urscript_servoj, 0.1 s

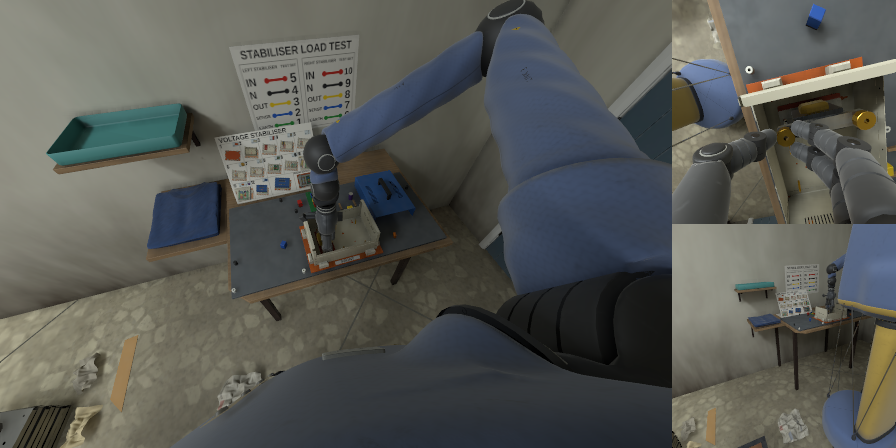R joints 100 32 -121 127 -64 -8 -163, 558 -129 899, 0 0 -100, 96 -29 0, 17, tips 0 -21 177, 15 18 178, -15 19 178. Torso joints 775. Base. Head -17 53. Camera 128 -27 1582, 58 -18 -80, -30 -96 0
servoj([1.7515, 0.5650, -2.1183, 2.2155, -1.1183, -0.1379, -2.8449])
rq_move(227)
set_thumb([0.000, -0.021, 0.177])
set_index([0.015, 0.018, 0.178])
set_middle([-0.015, 0.019, 0.178])
set_torso([0.775])
set_base([0.000, 0.000, 0.0000])
set_head([-0.3005, 0.9182])

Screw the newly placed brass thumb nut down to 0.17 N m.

servoj([1.7429, 0.5698, -2.1070, 2.2140, -1.1268, -0.1391, -2.7087])
rq_move(228)
set_thumb([0.000, -0.022, 0.176])
set_index([0.015, 0.019, 0.178])
set_middle([-0.015, 0.015, 0.179])
